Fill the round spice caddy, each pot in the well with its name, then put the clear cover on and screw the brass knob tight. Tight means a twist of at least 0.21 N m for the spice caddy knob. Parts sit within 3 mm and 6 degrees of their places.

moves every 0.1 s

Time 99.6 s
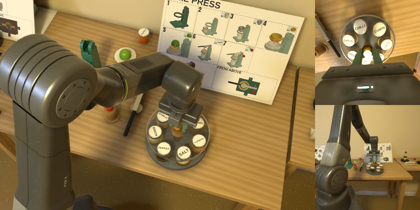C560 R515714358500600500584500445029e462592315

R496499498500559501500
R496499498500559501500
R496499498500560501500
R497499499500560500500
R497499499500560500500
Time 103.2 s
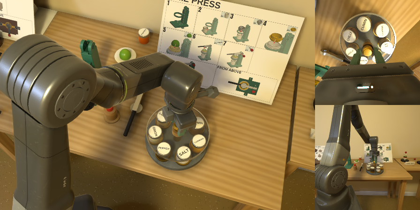C560 R514714357500600500537500407039e462592315

R499499499500445500500
R499500499500447500500
R499500499500456500500
R500499499500467500479
R500499499500482500500
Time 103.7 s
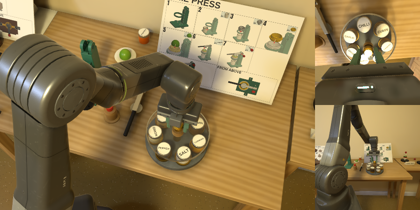C560 R514714357500600500596500472039e462592315

R500499499500494500500
hold
hold
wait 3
R498499499501514500500
R498499499501529500500
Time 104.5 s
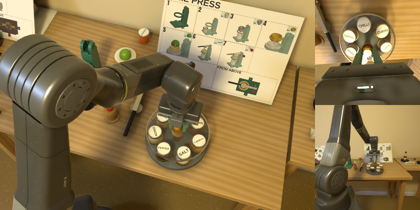C560 R514714357500600500594500467029e462592315

R498499499500543500500
R498499500500553500500
R498500500500558500500
R498500499500559500500
R498500499500559500500
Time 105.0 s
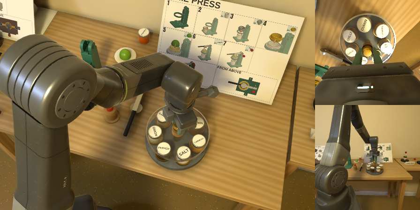C560 R514714357500600500538500408029e462592315

R498500499500559500500
R498500499500559500500
R498500499500557500500
R498499499500547500500
R498499499500536500500
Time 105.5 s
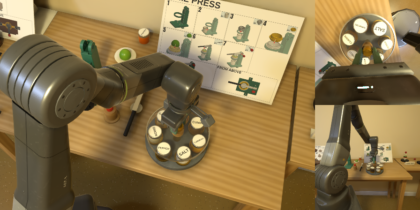C560 R514714357500600500439500421029e462592315

R498499499500531500500
R498499499500530500500
R498499499500530500500
R498499498500529500500
R498499498500519500500
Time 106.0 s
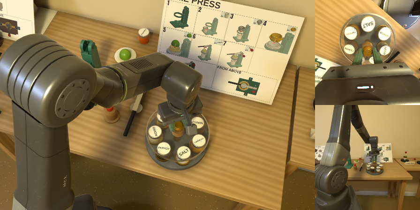C560 R514714358500600501404500470029e462592315

hold
hold
R498499498500513500500
R498499498500522500514
R498499498500517500500
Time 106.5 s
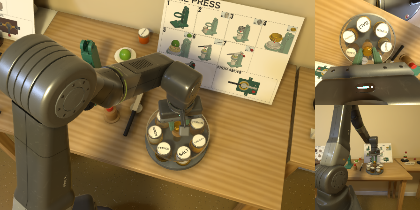C560 R514714358501600500401501486029e462592315

hold
hold
hold
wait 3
R500500499
hold
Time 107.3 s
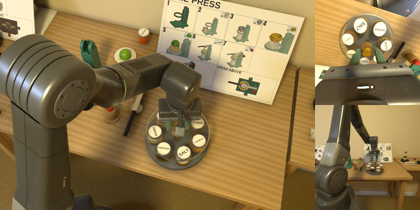C560 R514714357500600500400500496043e462592315

hold
hold
R499493499
R499484499
R500469499
R500458499
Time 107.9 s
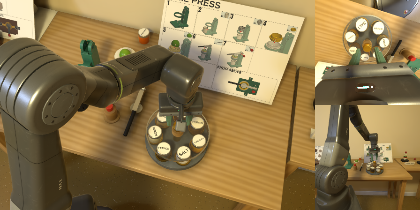C560 R514705357501600500400501496043e459589311

R499453498
R499455499
R500466499
R500479499
R500490499
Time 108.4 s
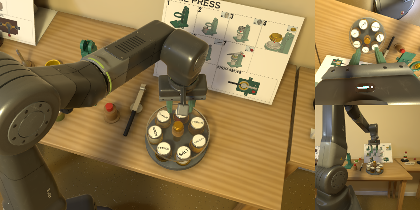C560 R514687357501600501400501496043e452585303

hold
hold
hold
hold
hold
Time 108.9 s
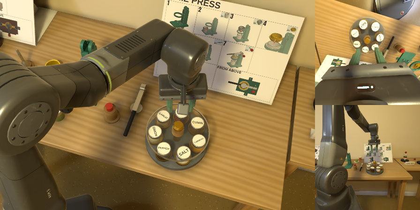C560 R514686357500600500400500496043e452585303

hold
hold
hold
hold
hold
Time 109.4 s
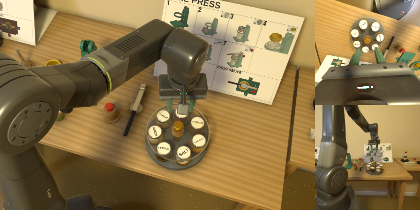C560 R514687357500600500400500496043e452585303

done
